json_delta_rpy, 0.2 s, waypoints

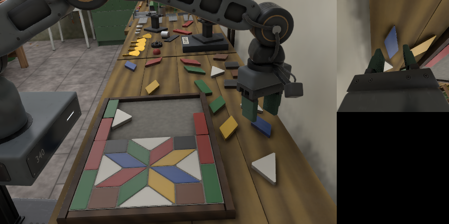R 664 48 34, 0 0 -100, -86 -51 0, 47. Camera 541 -528 365, -12 86 -50, 99 10 -6

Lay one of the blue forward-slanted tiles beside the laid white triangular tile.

{"arm": {"position": {"x": 1.8, "y": 0.9, "z": -12.1}, "grip": 0.37}}
